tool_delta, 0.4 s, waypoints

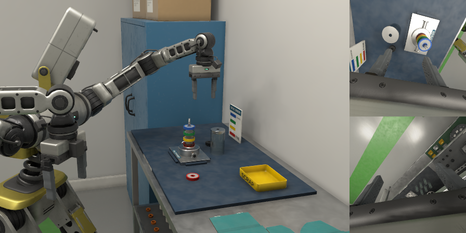R -258 404 826, 0 100 0, 36 0 93, 110. L 114 323 1422, 1 100 0, -96 1 -27, 64. Base. Camera 1440, 0 28 96, 100 0 0

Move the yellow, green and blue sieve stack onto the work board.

R500500500 L500537529500500533500 B500500500
